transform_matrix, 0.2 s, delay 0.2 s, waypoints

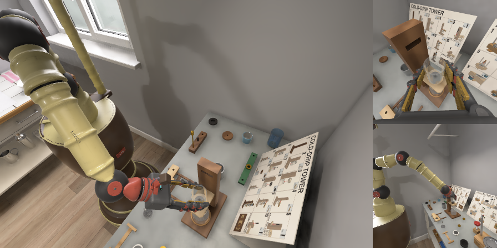R 700 -74 222, 64 48 -60, 60 -80 -1, 50. Base. Camera 827 -278 838, -39 56 -74, 87 49 -8
matrix: 0.481 0.602 0.637 0.700 0.357 -0.798 0.485 -0.074 0.801 -0.006 -0.599 0.222; gripper: 0.050
base: 0.000 0.000 0.000

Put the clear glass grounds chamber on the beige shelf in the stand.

matrix: 0.481 0.595 0.644 0.700 0.356 -0.803 0.477 -0.074 0.802 0.000 -0.598 0.219; gripper: 0.044
base: -0.001 0.000 0.000
